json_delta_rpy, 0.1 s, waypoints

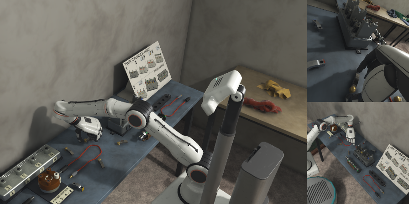R 708 73 861, 11 -6 -99, -52 -85 -1, 46, tips 22 20 177, 21 113 178, 9 62 105, -14 57 94, -30 56 85. Base. Camera -359 993 2146, 47 -66 -59, -77 -64 9

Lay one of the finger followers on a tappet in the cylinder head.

{"arm": {"position": {"x": -0.6, "y": 0.7, "z": -3.4}, "rotation": {"roll": 0.2, "pitch": -0.5, "yaw": 0.3}, "grip": 0.30, "thumb": {"thumb_x": 0.0, "thumb_y": 7.0, "thumb_z": 0.0}, "index": {"index_x": 0.0, "index_y": -5.0, "index_z": 1.0}, "middle": {"middle_x": 0.0, "middle_y": -0.7, "middle_z": 0.0}, "ring": {"ring_x": 0.2, "ring_y": 1.0, "ring_z": -1.2}, "little": {"little_x": -0.2, "little_y": 0.2, "little_z": 0.1}}, "base": {"forward": 0.2, "left": 0.3, "turn_left": 0.0}}
